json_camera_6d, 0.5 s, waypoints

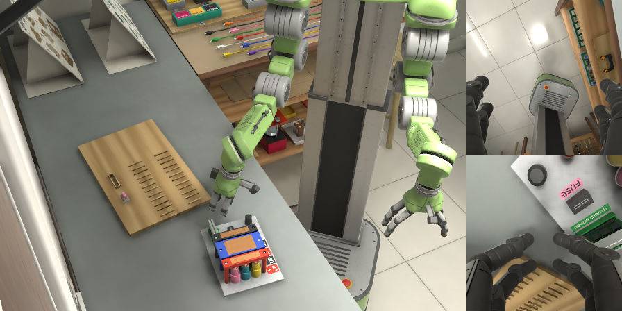R -34 144 1781, -18 65 74, -33 67 -67, 22, tips 18 -19 147, 18 18 146, -18 18 147, -18 -18 147. L 481 190 1600, 1 72 70, -100 0 1, 126, tips 18 74 147, 18 -74 147, -18 -74 147, -18 74 147. Base. Camera 1415, -1 -72 -70
{"right": {"position": [-0.034, 0.144, 1.781], "rotation": [0.925, 0.366, -0.097, -0.334, 0.667, -0.666], "gripper": 0.022, "thumb": [0.018, -0.019, 0.147], "index": [0.018, 0.018, 0.146], "middle": [-0.018, 0.018, 0.147], "ring": [-0.018, -0.018, 0.147]}, "left": {"position": [0.481, 0.190, 1.600], "rotation": [-0.002, 0.697, -0.717, -1.000, 0.004, 0.007], "gripper": 0.126, "thumb": [0.018, 0.074, 0.147], "index": [0.018, -0.074, 0.147], "middle": [-0.018, -0.074, 0.147], "ring": [-0.018, 0.074, 0.147]}, "base": [0.000, 0.000, 0.000]}

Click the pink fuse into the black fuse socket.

{"right": {"position": [-0.221, 0.102, 1.816], "rotation": [0.721, 0.602, -0.344, -0.680, 0.519, -0.517], "gripper": 0.017, "thumb": [0.018, -0.016, 0.147], "index": [0.018, 0.016, 0.146], "middle": [-0.018, 0.016, 0.147], "ring": [-0.018, -0.016, 0.147]}, "left": {"position": [0.480, 0.190, 1.600], "rotation": [-0.002, 0.697, -0.717, -1.000, 0.004, 0.007], "gripper": 0.126, "thumb": [0.018, 0.074, 0.147], "index": [0.018, -0.074, 0.147], "middle": [-0.018, -0.074, 0.147], "ring": [-0.018, 0.074, 0.147]}, "base": [0.000, 0.000, 0.000]}
